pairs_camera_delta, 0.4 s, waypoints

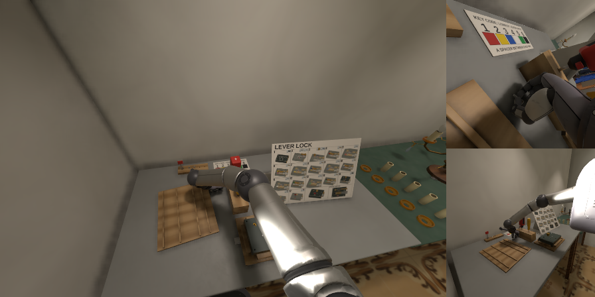R -32 220 782, 0 73 68, 92 -26 28, 0, tips 15 31 89, 16 43 91, 5 38 54, -8 35 49. Base. Camera 1512, 0 -73 -68

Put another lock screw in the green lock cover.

position x=+1 y=-7 z=-6 rotation rx=-0.1 ry=+0.0 rz=+0.0 thumb thumb_x=+0 thumb_y=+4 thumb_z=-1 index index_x=+1 index_y=-5 index_z=-3 middle middle_x=+0 middle_y=+0 middle_z=+0 ring ring_x=+0 ring_y=+1 ring_z=-1 | base forward=+0 left=+0 turn_left=+0.0
